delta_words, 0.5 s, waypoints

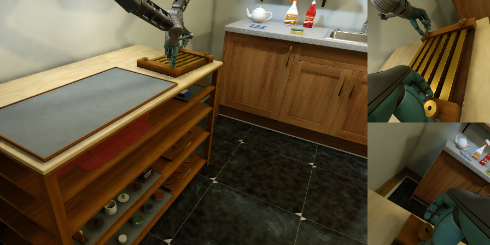R 3 407 1690, -1 100 2, 56 -1 83, 42, tips 15 18 124, 24 75 126, 7 75 125, -10 40 66. L -37 408 1306, 1 100 -1, 17 -1 -98, 42, tips 15 -19 124, 24 -75 125, 6 -75 125, -10 -40 66. Base. Camera 1295, 2 50 87, 100 -5 0

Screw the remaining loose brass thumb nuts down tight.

R left 1 down 2 away 1 tipaway 0 close 10t500505500i499494500m500495500r500500500 L left 1 down 2 close 10t500494500i500505500m500504500r500500500 B500500500
